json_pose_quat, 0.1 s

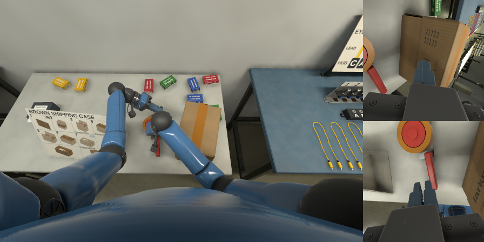R 425 123 970, 21 23 -95, 7 -97 -22, 8. L 550 110 981, -10 -80 -60, -16 -58 80, 0. Base. Head 0 61. Camera 95 0 1702, 48 0 -88, 0 -100 0
{"right": {"position": [0.425, 0.123, 0.970], "rotation": [0.115, -0.987, -0.021, -0.110], "gripper": 0.008}, "left": {"position": [0.550, 0.110, 0.981], "rotation": [0.448, 0.889, -0.091, -0.008], "gripper": 0.000}, "base": [0.000, 0.000, 0.000], "head": [0.000, 1.071]}

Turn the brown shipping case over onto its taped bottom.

{"right": {"position": [0.409, 0.098, 1.011], "rotation": [0.157, -0.982, -0.011, -0.102], "gripper": 0.000}, "left": {"position": [0.518, 0.085, 0.951], "rotation": [0.481, 0.871, -0.091, -0.034]}, "head": [0.002, 1.070]}
